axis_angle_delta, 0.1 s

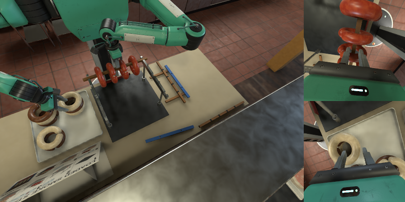R 379 -326 126, -1 36 -93, 98 -16 -7, 50. L 305 4 229, 0 2 -100, -100 -3 0, 27. Base. Camera 885 -121 864, -39 27 -88, 45 89 7

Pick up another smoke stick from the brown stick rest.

right position: 0.0 0.0 0.0
left position: 0.8 2.4 2.3; rotation: 0.01 0.01 1.00 6.6; gripper: 2.9
base: 0.0 0.0 0.0
